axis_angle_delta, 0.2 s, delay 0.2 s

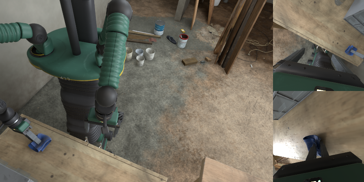R 499 -72 870, 12 45 -89, -22 -86 -46, 16. L 466 282 1063, 1 -14 -99, 9 -99 14, 110. Base. Camera 824 449 1807, -64 -6 -77, -18 98 7

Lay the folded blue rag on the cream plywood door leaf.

right position: -0.1 -0.3 -0.3; rotation: 0.97 -0.23 0.00 5.2; gripper: 1.2
left position: 0.0 -0.1 0.0; rotation: 0.90 0.43 0.02 0.1
base: 0.0 0.0 0.0
